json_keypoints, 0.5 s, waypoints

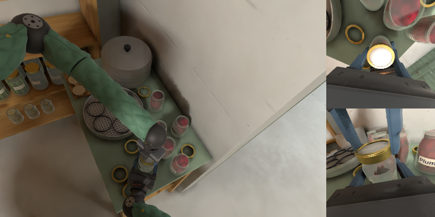R 672 -61 882, 90 40 -17, 41 -91 -1, 77. L 665 -63 941, -1 0 -100, -4 -100 1, 71. Base. Camera 374 -191 1811, 51 22 -83, 61 -78 16
{"right": {"points": [563.7, -109.3, 902.5, 651.7, -16.5, 882.1, 691.4, -105.4, 881.5]}, "left": {"points": [665.9, -62.6, 1060.9, 663.3, -108.6, 941.1, 666.8, -17.7, 940.6]}, "base": [0.0, 0.0, 0.000]}

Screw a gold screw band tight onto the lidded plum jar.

{"right": {"points": [563.8, -109.7, 901.9, 654.1, -21.7, 881.5, 689.6, -101.7, 881.2]}, "left": {"points": [667.1, -61.7, 1057.8, 631.9, -80.8, 937.7, 702.9, -42.1, 937.9]}}
